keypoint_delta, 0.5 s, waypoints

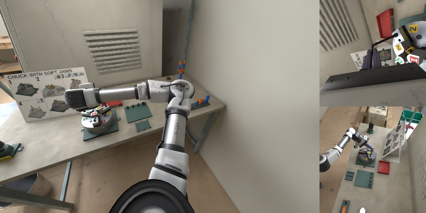R -346 341 475, -28 50 82, 15 86 -48, 5. Base. Camera 546, 0 67 74, 100 0 0

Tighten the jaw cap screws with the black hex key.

R500472499468502483468495488 B501501500
